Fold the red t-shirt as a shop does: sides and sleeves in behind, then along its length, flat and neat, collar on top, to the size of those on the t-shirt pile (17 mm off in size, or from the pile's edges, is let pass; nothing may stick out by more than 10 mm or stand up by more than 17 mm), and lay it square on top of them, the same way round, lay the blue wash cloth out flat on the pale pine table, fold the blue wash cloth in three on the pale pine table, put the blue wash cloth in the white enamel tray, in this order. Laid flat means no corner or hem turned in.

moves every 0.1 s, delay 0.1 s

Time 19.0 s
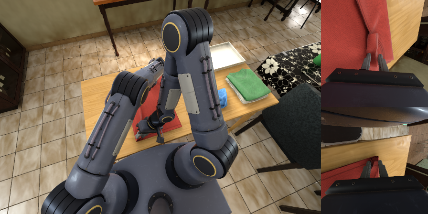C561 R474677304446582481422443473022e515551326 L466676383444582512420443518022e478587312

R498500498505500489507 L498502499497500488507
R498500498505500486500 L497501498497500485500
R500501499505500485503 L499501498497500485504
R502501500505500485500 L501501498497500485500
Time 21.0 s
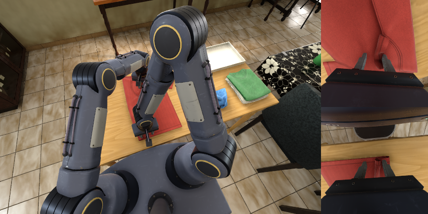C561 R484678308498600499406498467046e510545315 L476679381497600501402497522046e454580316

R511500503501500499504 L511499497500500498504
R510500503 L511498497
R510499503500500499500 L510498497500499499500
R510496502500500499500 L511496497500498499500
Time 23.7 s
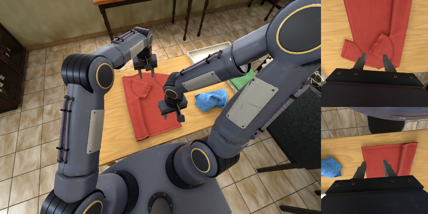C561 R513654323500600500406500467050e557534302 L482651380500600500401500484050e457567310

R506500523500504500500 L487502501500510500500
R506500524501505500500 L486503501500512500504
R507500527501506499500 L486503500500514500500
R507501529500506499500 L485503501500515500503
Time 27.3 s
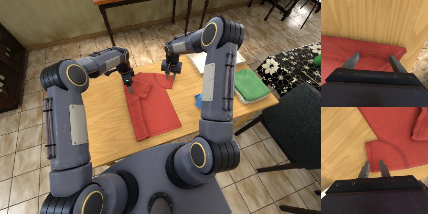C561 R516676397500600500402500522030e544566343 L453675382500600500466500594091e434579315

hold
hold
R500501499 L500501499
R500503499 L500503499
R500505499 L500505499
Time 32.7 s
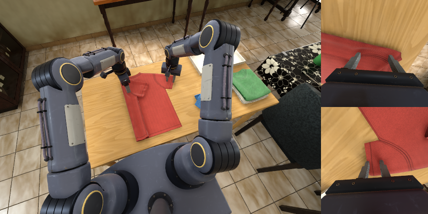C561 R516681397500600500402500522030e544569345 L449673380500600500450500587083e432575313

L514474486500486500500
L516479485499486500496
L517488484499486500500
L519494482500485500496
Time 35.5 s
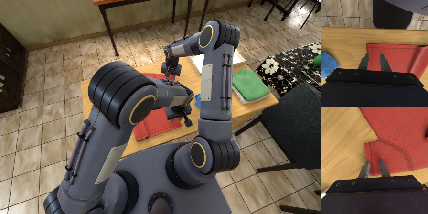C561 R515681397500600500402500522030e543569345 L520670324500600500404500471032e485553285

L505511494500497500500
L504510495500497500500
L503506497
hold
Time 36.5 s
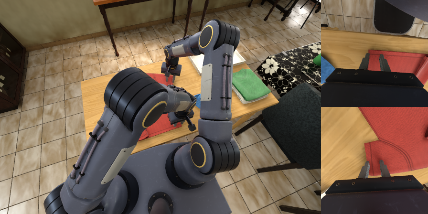C561 R515681397500600500402500522030e543569345 L523676322500600500406500467029e490556285

L498507499
L499507500
L499507500
L499506499
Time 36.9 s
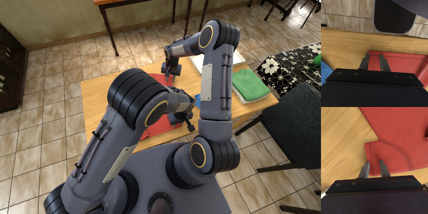C561 R515681397500600500402500522030e543569345 L523679322500600500406500467029e490558286

L499505499
L500504499
L500502499
L500501499
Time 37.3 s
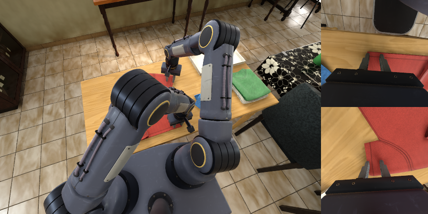C561 R515681397500600500402500522030e543569345 L523681322500600500406500467029e491559287

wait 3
R498500499500500500495 L498501499500500499496
R497500500500500500490 L497501498500500499490
R497500500500500500490 L497501498500500500490
R497500500500500500490 L497501498500500500490
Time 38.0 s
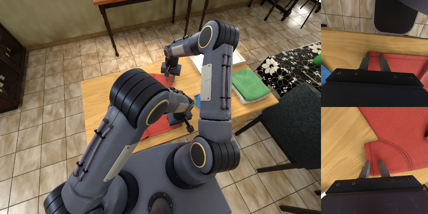C561 R515681397500600500402500522022e543570346 L522681322500600500406500467024e491559288

R497500499500500500497 L497501498501500500497
R496500499500500500492 L496501498501500500493
R496500499
R497500499500500500497 L497501498500500500497
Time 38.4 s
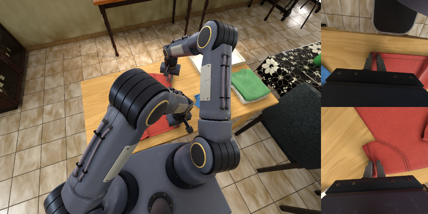C561 R514681397500600500402500522012e542570346 L522681321500600500406500467012e491559287

R497500499 L496501498
R497500500500500500497 L496501498500500500497
R497500500 L496501498
R497500499 L496502498
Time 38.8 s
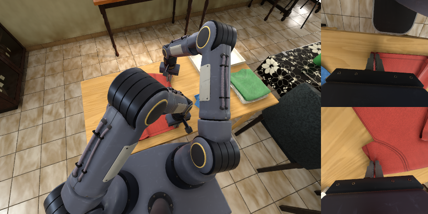C561 R513681398500600500402500522005e541570346 L521681321500600500406500467005e490558287

R497500499500500500503
hold
L498501498
R499500499500500500495
hold
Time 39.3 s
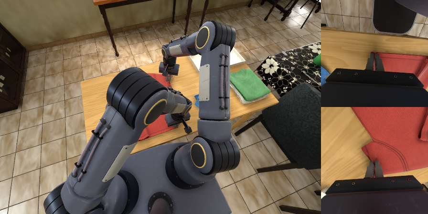C561 R512681398500600500402500522006e541570346 L520681321500600500406500467005e490558287

hold
hold
hold
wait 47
R498494499503500500500 L498498498
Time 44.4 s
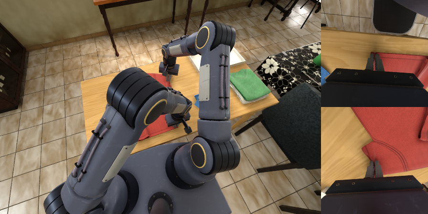C561 R512681398500600500402500522004e541570346 L520681321500600500406500467005e490558287

R497488499507499500500 L497495498
R497484498509499500500 L497494498500500499500
R497484498510498500500 L498494498
R495484498510498500500 L499494499501500499500
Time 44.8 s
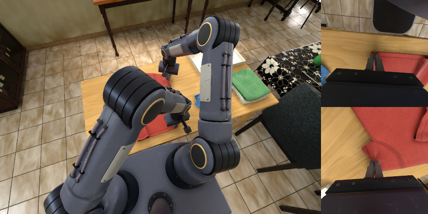C561 R512677398500600509402498521004e540565343 L519679320501600500406501467005e489557287

R494483498511497499500 L499493498501500499500
R492482497511496499500 L497493498501500498500
R490482497512494498500 L496493498
R489483496512493498500 L496494498500500498500
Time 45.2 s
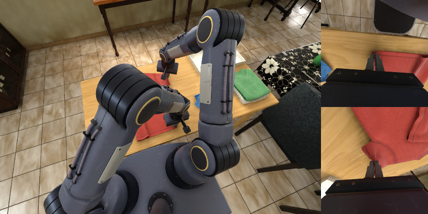C561 R509670397500597525401496516004e538557337 L519677320503600501406503467005e487555286

R487483495512493497500 L496494497501500498500
R484484494511492497500e481486483 L495494497501500497500
R482484494510490496500e479488483 L494494497501500497500
R481486494509489495500e474490482 L493494497501500496500
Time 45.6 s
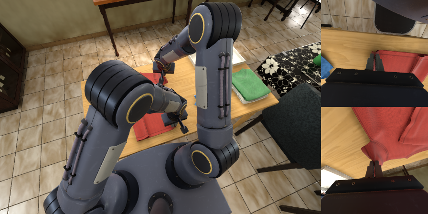C561 R504663395500592540400498504004e530550329 L517674320506600502406506467005e484552285

R479487493509488494500e469491480 L493495497502500496500
R477490492508488494500e469494481 L493496497502500496500
R476491491507488493500e469496482 L493496496502500495500
R476494492506488492500e472499485 L492497496502500495500
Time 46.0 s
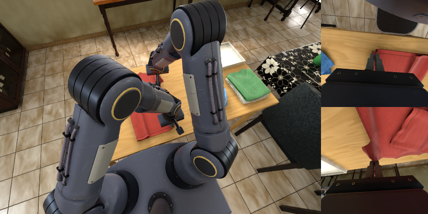C561 R494658393499585552401508485004e516546320 L514673319513599505407514467005e477548285

R475496492505487492500 L492498496502500495500
R475499492503487491500 L492499497502500495500
R476500491502488490500 L493499497502500494500
R477503492501488490500 L493500497502500494500
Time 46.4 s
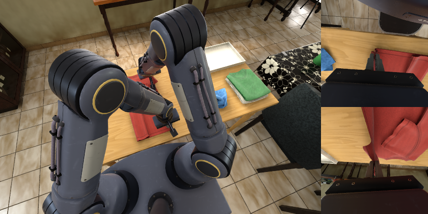C561 R485658390500583556407520470004e509546316 L511672318519598507408521467005e472547286

R478505492500489490500 L493501497502500494500
R480507493499490489500 L493501497502500493500
R481508493498491489500 L494502497502500493500
R482509494498491489500 L494503497502500493500
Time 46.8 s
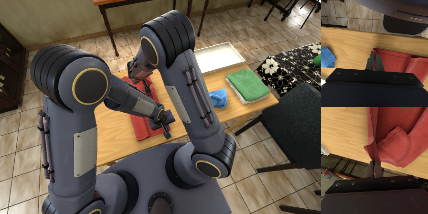C561 R475661387505583555418535455004e503550317 L508673317529595510410531468005e462547291

R484510495497492489500 L495503497502500494500
R487510495497494490500 L496503497502500494500
R489511496497495490500 L497503498502500494500
R491511496497496490500 L497503498502500494500
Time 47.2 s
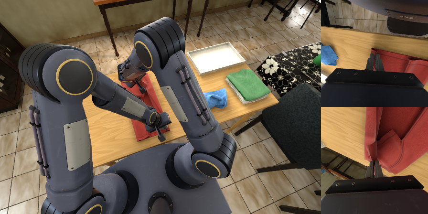C561 R469665385512584553428544446004e499555320 L507674316537592513414540469005e455549295

R492510497497496491500 L498502498502500495500
R494509498498497492500 L498502498502500495500
R496508498498498493500 L499502498502500496500
L499501499501500497500
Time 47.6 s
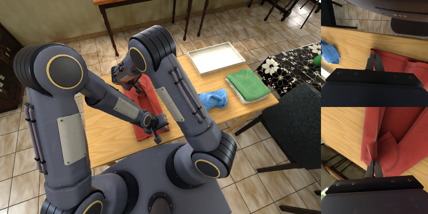C561 R467669384520584550436550442004e495560321 L506675316543589515416546470005e450552298

R499501499
R500499499
hold
R500499499500500499500
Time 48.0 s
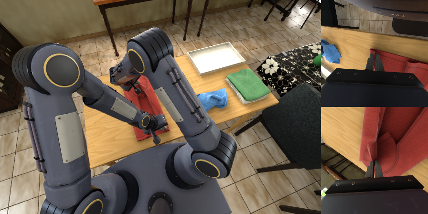C561 R466670384521584550437551441004e494562322 L506675316545588516417548471005e447553300

hold
L500500500
hold
hold
hold
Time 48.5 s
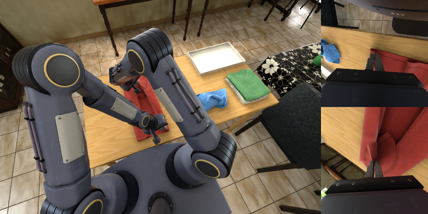C561 R466670384522584550438551441004e494562322 L506676316545588516417548471005e447553300

R498503499499499497500 L500502499501500498500
R496508499498498493500 L500503499502500496500
R495510499497498492500 L499503499502500495500
R496510499497499492500 L499502499501500495500
R498508499498499493500 L500502499501500496500
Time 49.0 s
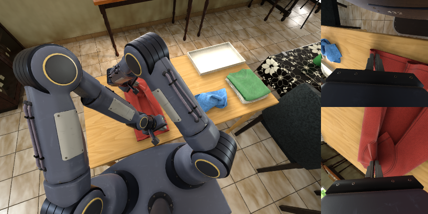C561 R465673384527584548443554438004e491566323 L506677316549586518419552472005e443556302

R499508499498500493500 L501502499502500496500
R499505499499500495500 L501502498502500497500
R500503499499500497518 L500501499501500498517
R503499502 L503497500
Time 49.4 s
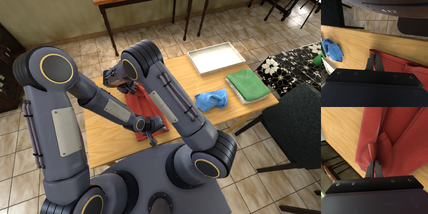C561 R464676384535582545448557436004e488572325 L505678316553582519422557472005e439560305

R505496504 L506495501
L506496501
R501498501499500500517 L503499500499500501510
R501500500495500503500 L501500500498500505500
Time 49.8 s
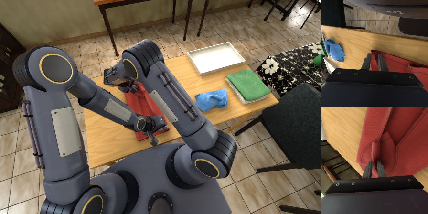C561 R465676385535582545449557436022e488572325 L507677316554582519423557473022e439559305

R502501500491500507504 L501500500496500511503
R503501500489500510500 L502500499495500514500
R502502499488500510503 L501500499495500515503
R500502498488500510500 L498500499495500515500
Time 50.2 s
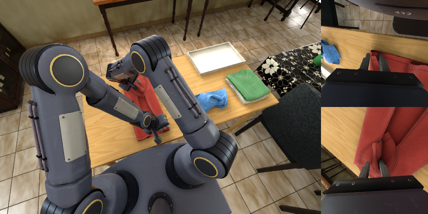C561 R466676385529589536445546431029e495570330 L507677316543589515416546470027e450553300

R499502498488500510503 L498500499495500515503
R499501497489500509500 L497501498495500514500
R499501497489500509504 L497501498496500514503
R497500497491500508500 L496500498497500511500
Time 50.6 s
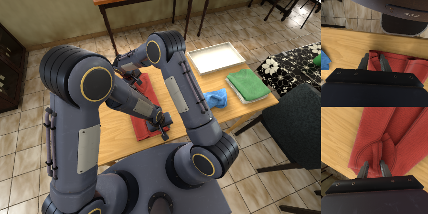C561 R465677385516597520440526425035e505571337 L506677316524597508409525468033e467549291

R497500497493500506504 L497499498498500508500
R496500495494500504500 L495500498498500507500
R497501494495500504500 L494501497498500507504
R496501494496500504500 L494501497498500505500
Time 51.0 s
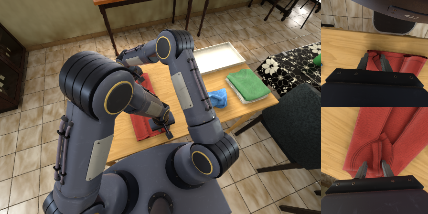C561 R464678384507599509438511422043e511572341 L505677315511599504406511467036e476549287

R496500494497500503504 L494500497499500504500
R495499492498500502500 L493500497499500503500
R494499491499500501500 L493500496
R493499491499500501500 L492500496500500501500
